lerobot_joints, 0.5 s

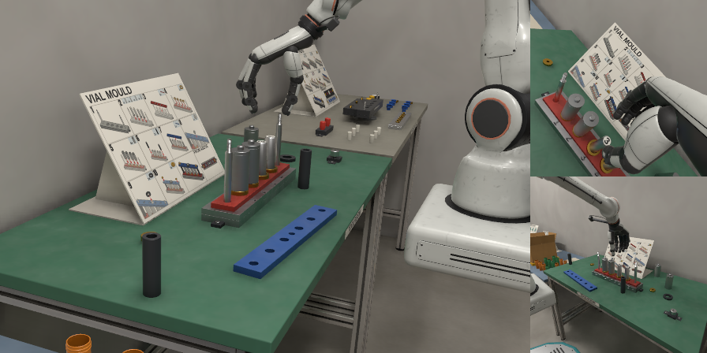R joints 26 5 113 30 51 -91, 585 -120 228, 2 1 -100, 91 41 2, 56, tips 22 28 176, 29 105 178, 5 105 178, -17 106 173, -39 109 155. Torso joints 507. Base. Camera 42 1141 480, 38 -88 -30, -91 -41 5
{"j1.pos": 25.8, "j2.pos": 5.2, "j3.pos": 113.0, "j4.pos": 29.8, "j5.pos": 51.0, "j6.pos": -90.7, "grip.pos": 41, "thumb_x.pos": 21.6, "thumb_y.pos": 27.8, "thumb_z.pos": 176.3, "index_x.pos": 29.4, "index_y.pos": 105.2, "index_z.pos": 177.6, "middle_x.pos": 5.3, "middle_y.pos": 105.1, "middle_z.pos": 178.3, "ring_x.pos": -17.4, "ring_y.pos": 106.0, "ring_z.pos": 172.6, "little_x.pos": -39.4, "little_y.pos": 108.5, "little_z.pos": 154.7, "t1.pos": 507.1, "forward.pos": 0.0, "left.pos": 0.0, "turn_left.pos": 0.0}

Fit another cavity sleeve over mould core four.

{"j1.pos": 25.8, "j2.pos": 5.2, "j3.pos": 113.0, "j4.pos": 29.9, "j5.pos": 51.0, "j6.pos": -90.8, "grip.pos": 41, "thumb_x.pos": 21.7, "thumb_y.pos": 27.9, "thumb_z.pos": 176.4, "index_x.pos": 29.4, "index_y.pos": 105.2, "index_z.pos": 177.6, "middle_x.pos": 5.3, "middle_y.pos": 105.2, "middle_z.pos": 178.3, "ring_x.pos": -17.4, "ring_y.pos": 106.0, "ring_z.pos": 172.5, "little_x.pos": -39.3, "little_y.pos": 108.7, "little_z.pos": 154.7, "t1.pos": 507.1, "forward.pos": -11.8, "left.pos": -142.8, "turn_left.pos": 0.1}
